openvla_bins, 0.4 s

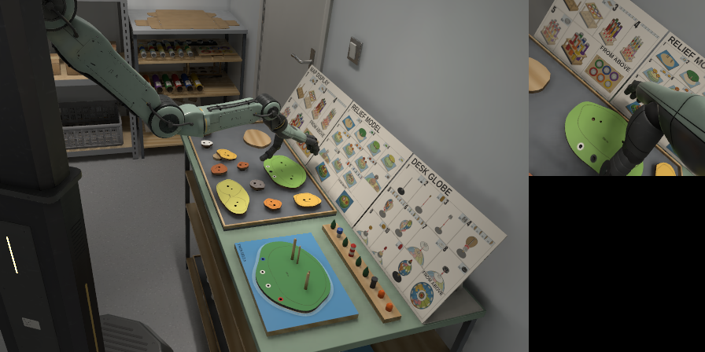R 79 -68 1653, -12 80 59, 88 -19 44, 115, tips 19 -43 126, 27 155 126, 6 155 127, -16 155 123. Base. Camera 904, 8 -84 -54

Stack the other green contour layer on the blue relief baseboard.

127 134 132 128 128 128 254 128 139 137 128 120 135 128 121 134 128 122 133 128 128 128
